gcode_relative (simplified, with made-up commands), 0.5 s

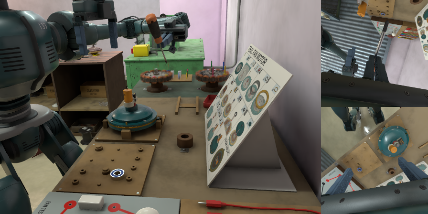R 346 69 289, 0 0 -100, 0 100 0, 110. L 419 282 270, 13 -96 -26, 99 14 -1, 5. Base. Camera 875 -467 386, -50 79 -36, 85 52 -5

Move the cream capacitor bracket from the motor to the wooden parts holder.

T2 G91 G1 X0.0 Y0.0 Z0.0 A0.0 B0.0 C0.0 S0.3
M100 (base) 9.3 -15.9 15.7
